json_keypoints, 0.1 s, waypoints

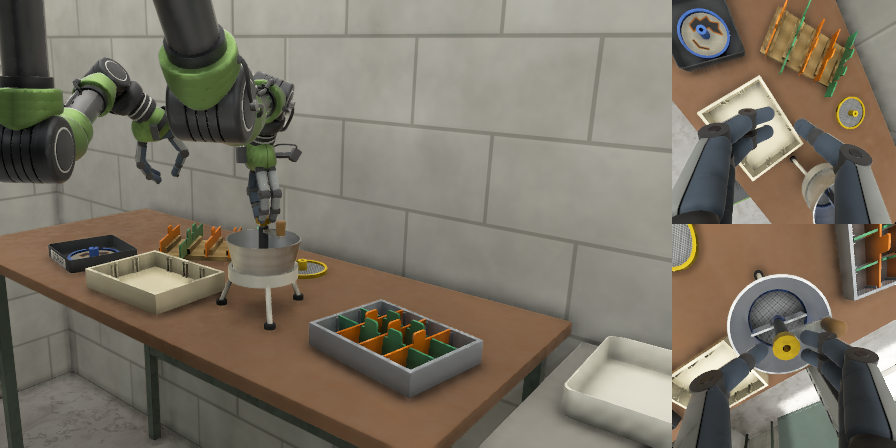R 483 243 203, -2 -13 -99, -16 -98 13, 35, tips 0 -26 145, 12 26 147, -12 26 147. L 390 505 253, 29 25 -92, 92 -36 19, 22, tips 0 20 145, 12 -19 147, -12 -19 147. Base. Camera -125 -812 497, 58 77 -25, 80 -59 3
{"right": {"points": [486.2, 259.3, 322.0, 488.0, 270.3, 199.4, 478.9, 216.6, 206.8], "thumb": [0.0, -26.2, 145.2], "index": [11.5, 25.7, 146.6], "middle": [-11.5, 25.9, 146.8]}, "left": {"points": [355.4, 474.4, 363.6, 408.9, 497.3, 256.6, 370.5, 512.2, 248.8], "thumb": [0.0, 20.2, 145.1], "index": [11.5, -18.9, 146.6], "middle": [-11.5, -18.6, 147.0]}, "base": [0.0, 0.0, 0.000]}

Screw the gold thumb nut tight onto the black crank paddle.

{"right": {"points": [472.0, 254.9, 322.8, 464.9, 265.3, 200.2, 497.3, 220.3, 207.3], "thumb": [0.0, -26.9, 145.4], "index": [11.5, 26.6, 146.6], "middle": [-11.5, 26.0, 146.8]}, "left": {"points": [355.4, 474.5, 363.7, 408.6, 497.4, 256.7, 370.7, 512.2, 249.0], "thumb": [0.0, 20.3, 145.1], "index": [11.5, -19.0, 146.6], "middle": [-11.5, -19.2, 146.9]}, "base": [-0.5, -0.2, 0.000]}
